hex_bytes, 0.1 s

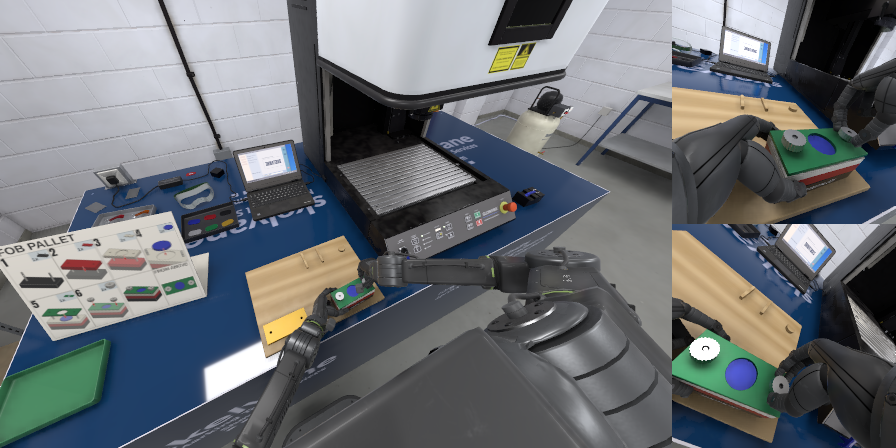R 94 638 346, 3 100 -8, -30 9 95, 20, tips 14 24 105, 20 56 105, 5 57 105, -9 35 48, -18 35 44. L 15 683 301, 75 55 37, 44 0 -90, 52, tips 13 -8 104, 20 -73 105, 5 -72 105, -9 -36 47, -18 -35 43. Base. Head -26 47. Camera 723, 0 73 68, 100 0 0

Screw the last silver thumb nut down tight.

8058107FE7F17BF54ABB780080080080080080080080080080080080080080080080380480380080080088380084D80D8027D78018097D8800800800800800800800800800800800800
